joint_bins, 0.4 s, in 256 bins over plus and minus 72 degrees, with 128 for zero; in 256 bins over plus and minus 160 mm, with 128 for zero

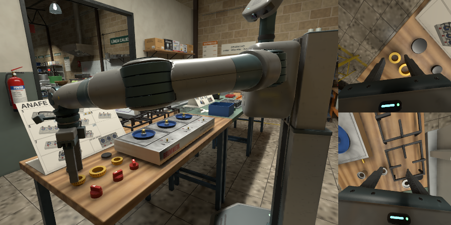R joints 87 55 -79 93 -91 98 -16, 629 -390 152, 0 1 -100, 81 -59 -1, 85. L joints 86 57 -94 75 89 -82 -125, 663 505 43, 0 0 -100, 59 -81 0, 70. Torso joints 655. Base. Camera 166 920 375, 34 -91 -23, -94 -34 -3

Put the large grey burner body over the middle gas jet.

126 135 124 109 126 122 98 163 128 128 128 128 128 128 128 139 128 128 128 128
